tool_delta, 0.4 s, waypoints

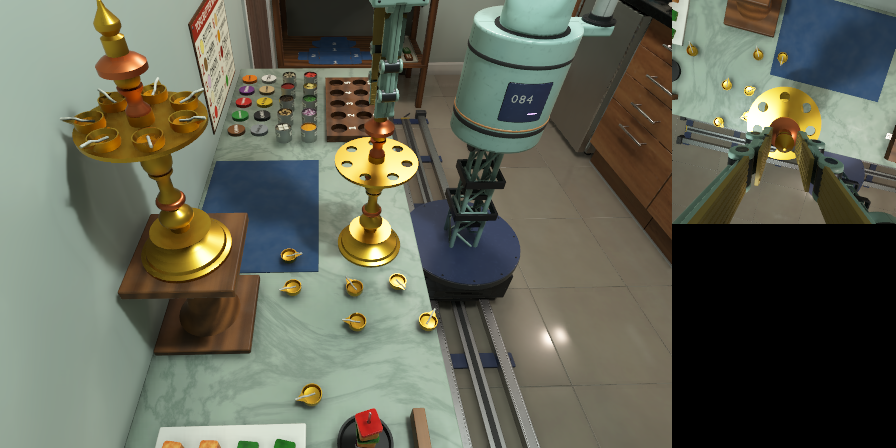R 83 349 671, 0 100 0, -14 0 99, 35. Camera 726, 1 70 71, 100 -1 0

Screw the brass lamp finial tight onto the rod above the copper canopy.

R500501500500500466465
